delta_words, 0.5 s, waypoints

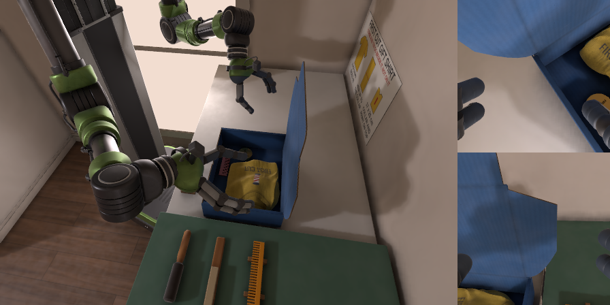R 21 444 303, 94 34 2, 2 0 -100, 106, tips 0 -62 145, 12 62 147, -12 61 147. L 94 528 672, 55 81 -23, -68 27 -68, 83, tips 0 50 145, 12 -49 147, -12 -50 147. Base. Camera 730, -1 76 65, 100 2 0

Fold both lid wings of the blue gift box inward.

R right 30 down 10 ccw 4 close 8t500506500i500497500m500496500 L right 20 up 30 away 10 tipnear 12 ccw 5 tipright 4 open 10t500506500i500495500m500495500 B500500500
